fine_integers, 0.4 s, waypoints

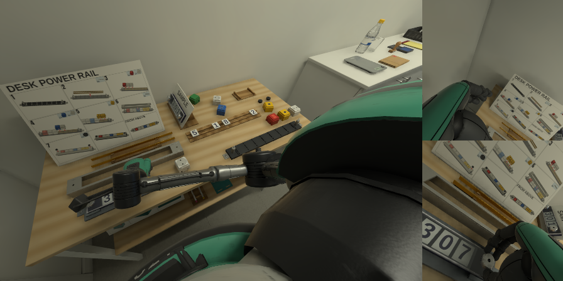R 394 18 40, 6 -1 -100, 98 -17 6, 20, tips 12 29 124, 26 65 125, 6 62 125, -10 43 56, -22 42 51. L 382 328 486, 34 -75 -57, -79 -55 25, 96, tips 15 12 123, 21 -106 124, 4 -106 125, -13 -107 122, -28 -104 102. Base. Head -34 49. Camera 83 -44 537, 51 -37 -78, -57 -82 2
39374,1809,3956,23636,19980,638,1959,1178,2898,12360,2575,6516,12534,586,6197,12474,-1000,4316,5568,-2185,4210,5065,38199,32817,48582,21438,-9448,9125,9600,1504,1197,12309,2112,-10565,12424,398,-10618,12530,-1256,-10690,12154,-2813,-10438,10221,0,0,0,-6013,8532

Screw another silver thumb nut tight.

39357,1882,3955,23629,19988,641,3133,1379,2343,12360,2378,6944,12536,690,7042,12477,-995,4065,6311,-2138,4048,5534,38196,32832,48576,21435,-9447,9126,9600,1502,1196,12309,2112,-10562,12425,398,-10616,12531,-1257,-10692,12153,-2813,-10437,10222,6,8,4,-6008,8527
